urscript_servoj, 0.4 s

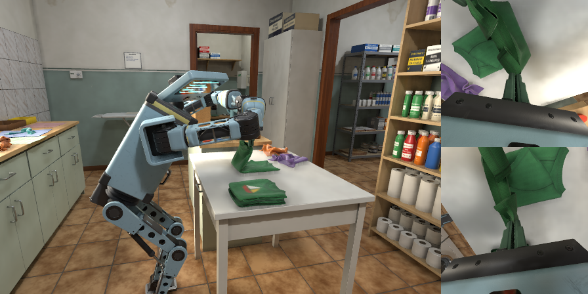R joints 132 21 -82 91 100 -101 -18, 513 -68 985, 0 0 -100, 100 0 0, 3. L joints 148 22 -103 92 -66 86 117, 511 75 988, 0 0 -100, -77 64 0, 2. Torso joints 336. Base. Camera 61 -1280 1291, 22 94 -25, 97 -23 1
servoj([2.3063, 0.3681, -1.4342, 1.5935, 1.7472, -1.7692, -0.3180]) # right
rq_move(248) # right
servoj([2.5844, 0.3782, -1.7986, 1.6137, -1.1521, 1.5075, 2.0449]) # left
rq_move(251) # left
set_torso([0.336])
set_base([0.000, 0.000, 0.0000])

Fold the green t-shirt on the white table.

servoj([2.2658, 0.3129, -1.4651, 1.4081, 1.6745, -1.7382, -0.4627]) # right
rq_move(251) # right
servoj([2.5094, 0.3212, -1.8213, 1.4353, -1.2027, 1.4958, 1.9262]) # left
rq_move(255) # left
